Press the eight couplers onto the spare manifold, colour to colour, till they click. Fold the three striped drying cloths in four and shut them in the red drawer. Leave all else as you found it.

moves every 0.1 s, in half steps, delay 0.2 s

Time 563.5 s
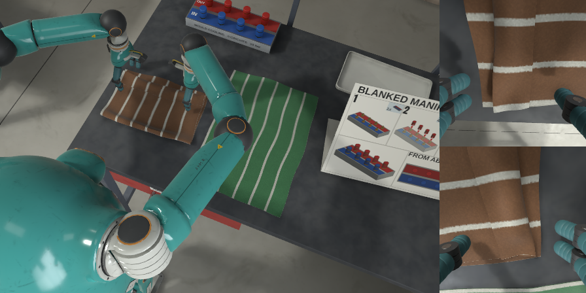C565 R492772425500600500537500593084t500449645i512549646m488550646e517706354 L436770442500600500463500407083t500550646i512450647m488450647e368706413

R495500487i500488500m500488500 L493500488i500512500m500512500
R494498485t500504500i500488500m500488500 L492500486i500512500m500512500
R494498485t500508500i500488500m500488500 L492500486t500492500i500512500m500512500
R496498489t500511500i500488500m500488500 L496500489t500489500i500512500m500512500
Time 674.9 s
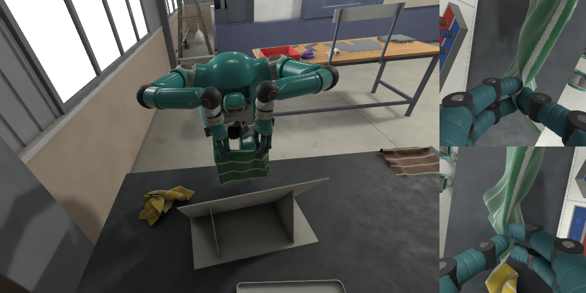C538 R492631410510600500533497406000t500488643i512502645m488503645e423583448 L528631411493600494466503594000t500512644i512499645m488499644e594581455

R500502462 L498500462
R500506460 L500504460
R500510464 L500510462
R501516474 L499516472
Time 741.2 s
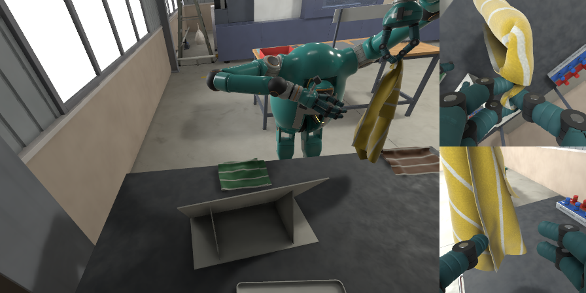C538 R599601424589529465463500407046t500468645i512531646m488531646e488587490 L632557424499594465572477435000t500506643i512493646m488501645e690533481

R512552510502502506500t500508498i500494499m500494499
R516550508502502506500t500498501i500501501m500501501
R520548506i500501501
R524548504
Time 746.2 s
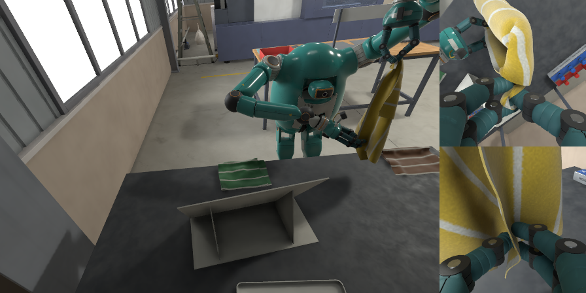C538 R627637423586537465462500407000t500493647i512506648m488506648e508606470 L632557424499594465572477435000t500506643i512493646m488501645e690532482

Rm500490496
Rt500511495
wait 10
R492494500502498504500t500514493i500489495m500488495 L508508500t500481489i500518491m500515491
R482488500502498510500t500515493i500488495 L518518500502500500500t500484492i500516493m500512493
R474480497504496514500 L532526499t500486493i500514494m500510494
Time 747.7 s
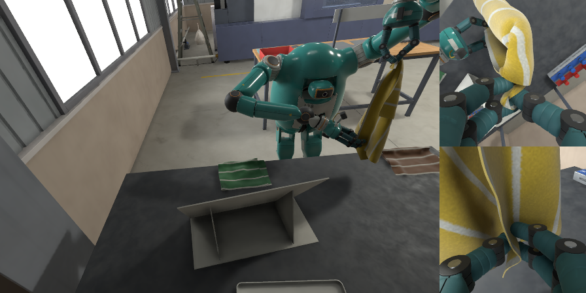C538 R627637423586538465462500407000t500494647i512506647m488506648e507604470 L632557424499594465572477435000t500506643i512493646m488500645e691533482

R466476495506494516500 L540534497502500502500t500488494i500513495m500509495
R460470493506494518500e494402508 L542538497502498502500t500489495i500512495m500508495
R460472495508492520500m500488494e492436512 L542538499504498500500t500490495
R462472495508492518500 L540538499t500490496i500511495m500507496
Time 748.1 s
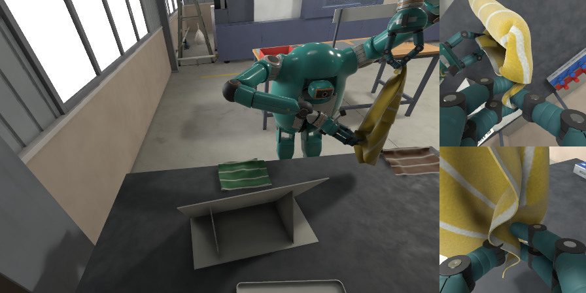C538 R620632422582547469465499406000t500494647i512506648m488505648e506585471 L639563423498594466572478434000t500506643i512492646m488500646e699536482

R464468497508492518500 L536536499502500500500t500491496
R468468499508492520500 L534544497504500500500i500511496
R472464495506492520500 L530546497506502500500i500511496m500507496
R476462496506492522500 L524548498506502500500
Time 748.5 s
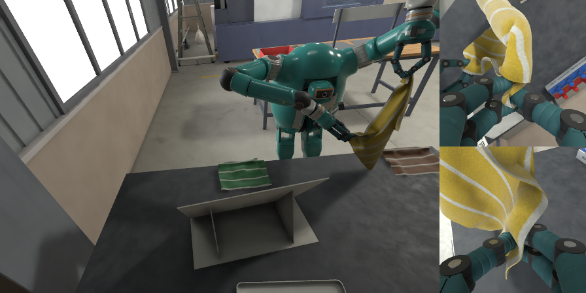C538 R611626421576560476470500405000t500494646i512506648m488505647e504580473 L647572423498595468572479434000t500506644i512491647m488500646e708540482

R480460496506492524500 L520550498506502498500e520516500
R482460496505492524500 L518552498506504498500t500492496e518512502
R482460496506492522500 L516554498506504500500e518518498
R484462498506492522500 L516556496506502500500
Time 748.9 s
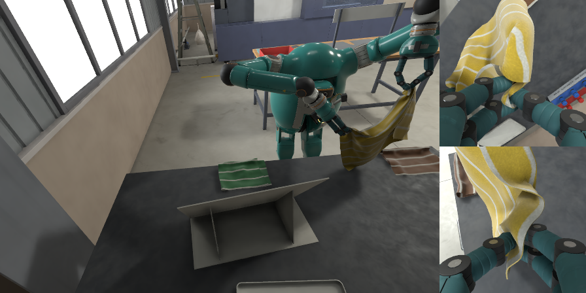C538 R606618420566573483476499403000t500494646i512506648m488505647e507573473 L652582423498596472571481432000t500506644i512491647m488500646e712544482

R484456496504492524500 L516548496504502500500
R484464496506494524500 L516554498506502498500m500506497
R488462498503494524500 L512554498506502498500i500511496
R494460500498494522500 L506552498506504500500
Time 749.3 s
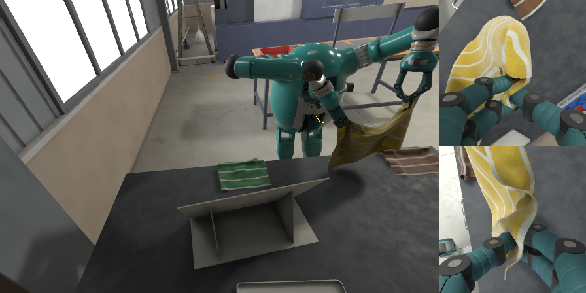C538 R602610419554584489482499402000t500494646i512506648m488505647e513566471 L656594422498597476569484430000t500506644i512491647m488500646e716549481

R500464500494496522500 L500552500506506500500
R504466500492498520500 L494554500504506500500
R506466500488500520500e530458503 L490554500504506498500
R508466502488500520500 L488554500506506498500
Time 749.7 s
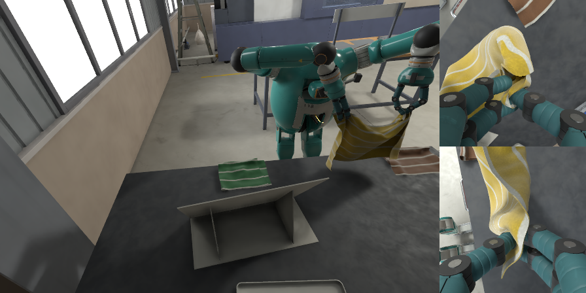C538 R601601419540591489486495401000t500495646i512506648m488505647e519559470 L657606422498598481567487427000t500506644i512491647m488500646e717554478

R510466502488498520500 L490556500506504500500
R508464502490498520500 L490554500504504500500
R508466502490500520500 L490554500504506500500e490516486
R510466502488500520500 L488554500504506500500
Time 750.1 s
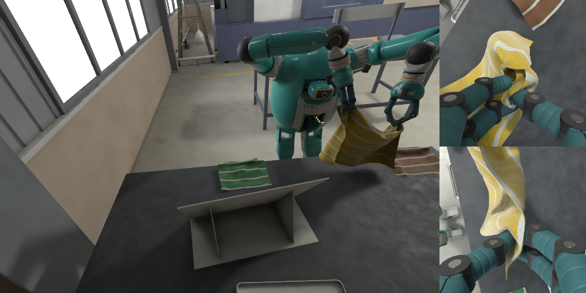C538 R602594419526595481488484402000t500495646i512506648m488504647e526551470 L654618422498599485564489424000t500506644i512491647m488500646e716559474

R508468500488498520500 L490552500506506498500
R506476500492498516500 L492544500
R504482500494500512500 L494530498502502500500
R504488502 L496516500
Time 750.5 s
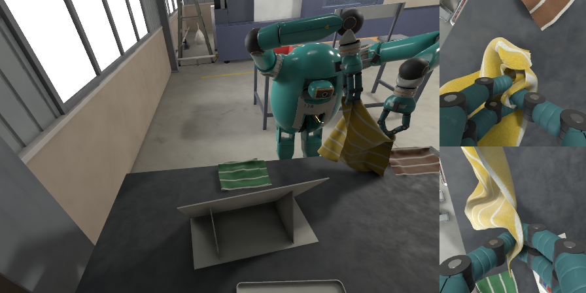C538 R604587419513596474492474404000t500495646i512505648m488504647e533545471 L652630422498599489560492420000t500506644i512491647m488500646e713563471

R502496500498500502500
hold
R498500500
hold
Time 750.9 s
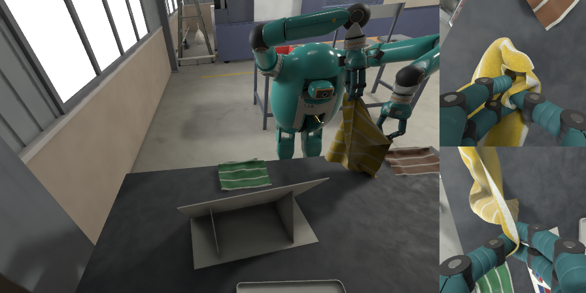C538 R604585419509595471493472404000t500495646i512505648m488504647e535544471 L651633422498599489560492420000t500506644i512491647m488500646e713564471

hold
hold
hold
hold
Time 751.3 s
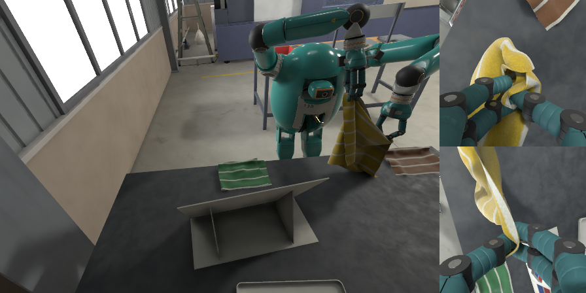C538 R604585419509595471493472404000t500495646i512505648m488504647e535544471 L652633422498599489560492420000t500506644i512491647m488500646e713564471

hold
hold
hold
hold
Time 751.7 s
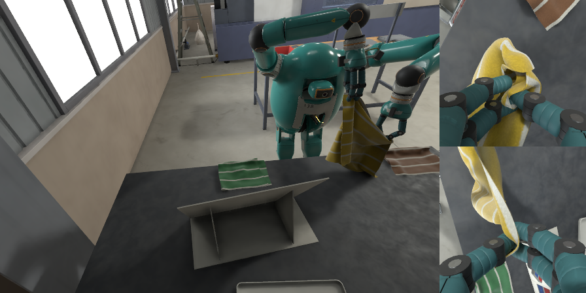C538 R604585419509595471493472404000t500495646i512505648m488504647e535544471 L652633422498599489560492420000t500506644i512491647m488500646e713564471

hold
hold
hold
hold
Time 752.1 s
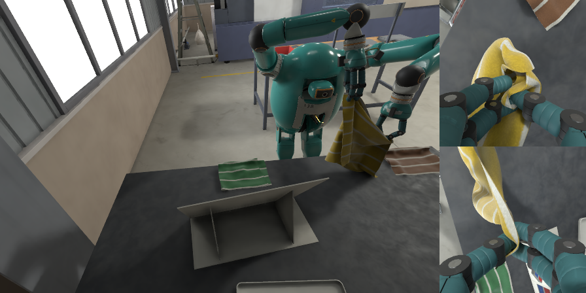C538 R604585419509595471493472404000t500495646i512506648m488504647e535544471 L652633422498599489560492420000t500506644i512491647m488500646e713564471

hold
hold
hold
hold
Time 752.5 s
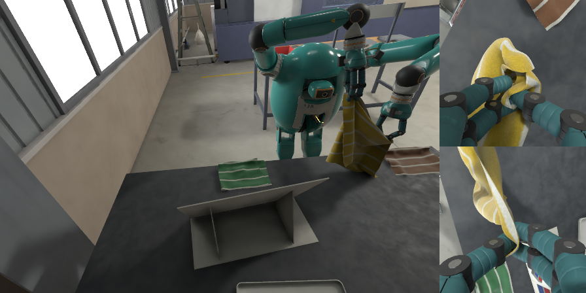C538 R604585419509595471493472404000t500495646i512506648m488504647e535544471 L652633422498599489560492420000t500506644i512491647m488500646e713564471

hold
hold
hold
hold
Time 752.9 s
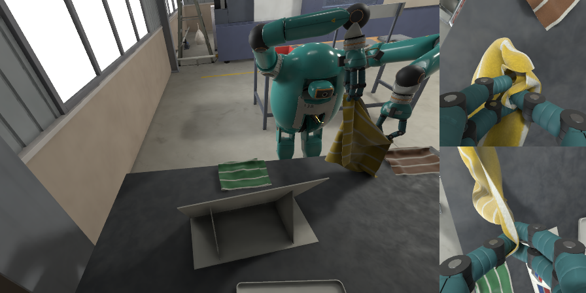C538 R604585419509595471493472404000t500495647i512506648m488504647e535544471 L652633422498599489560492420000t500506644i512491647m488500646e713564471

hold
hold
hold
hold
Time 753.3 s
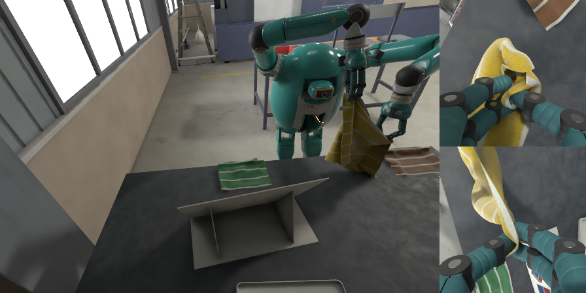C538 R604585419509595471493472404000t500495647i512505648m488504647e535544471 L652633422498599489560492420000t500506644i512491647m488500646e713564471

hold
hold
hold
hold
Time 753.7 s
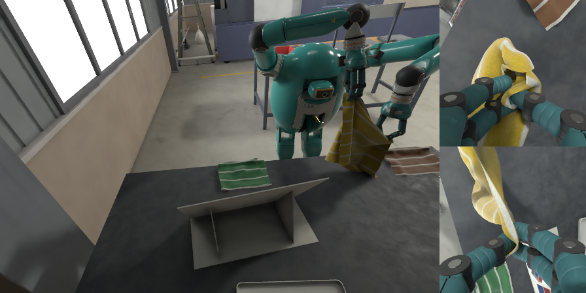C538 R604585419509595471493472404000t500494647i512505648m488504647e535544471 L652633422498599489560492420000t500506644i512491647m488500646e713564471

hold
hold
hold
hold
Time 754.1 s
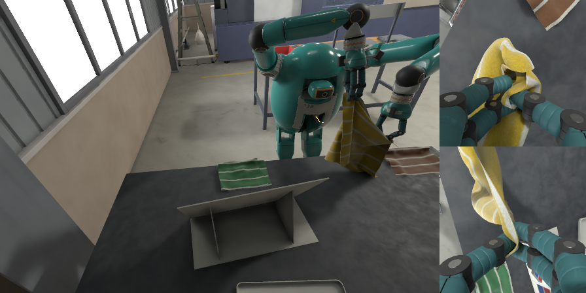C538 R604585419509595471493472404000t500494647i512505648m488504647e535544471 L652633422498599489560492420000t500506644i512491647m488500646e713564471

hold
hold
hold
hold
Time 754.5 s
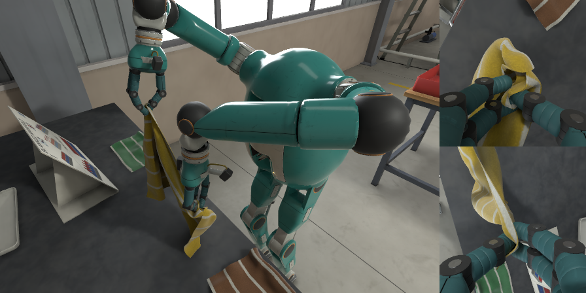C536 R451573392481595477417472451000t500494647i512505648m488504647e454532478 L480620354490599495468492406000t500506644i512491647m488500646e555552331

hold
hold
hold
hold
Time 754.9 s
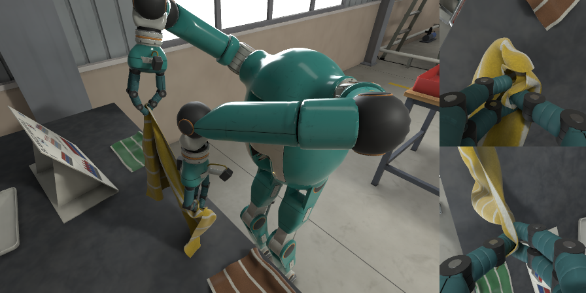C536 R451573392481595477417472451000t500494647i512505648m488504647e454532478 L480620354490599495468492406000t500506644i512491647m488500646e555552331

hold
hold
hold
hold
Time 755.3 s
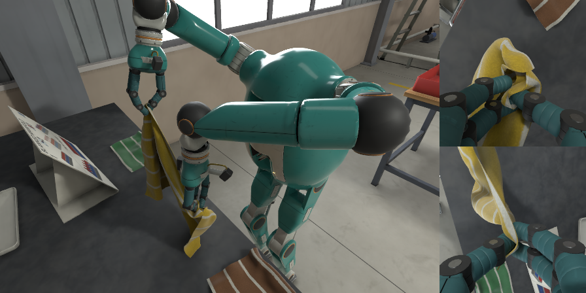C536 R451573392481595477417472451000t500494647i512505648m488504647e454532478 L480620354490599495468492406000t500506644i512491647m488500646e555552331

hold
hold
hold
hold
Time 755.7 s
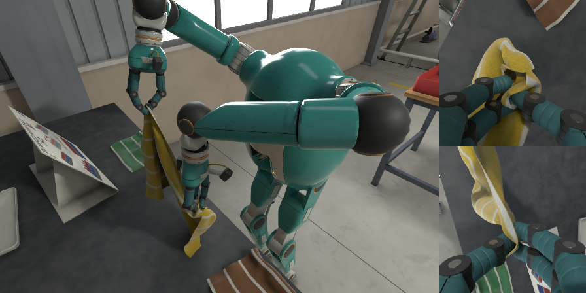C536 R451573392481595477417472451000t500494647i512505648m488504647e454532478 L480620354490599495468492406000t500506644i512491647m488500646e555552331

hold
hold
hold
hold
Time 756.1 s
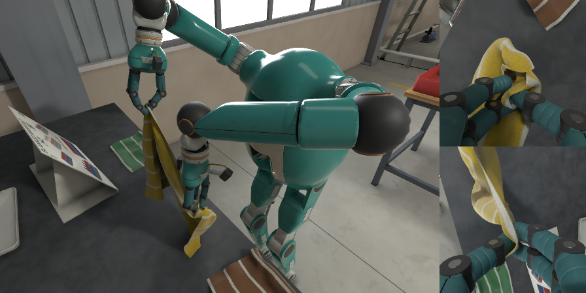C536 R451573392481595477417472451000t500494647i512505648m488504647e454532478 L480620354490599495468492406000t500506644i512491647m488500646e555552331

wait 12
L502496497t500493497i500509496m500505497
L504490495t500505500i500498498m500492500
L505488494500502500500t500520502i500483500m500479501
L505488494t500527502i500477500m500474501
L502488494t500523501i500478500m500475500
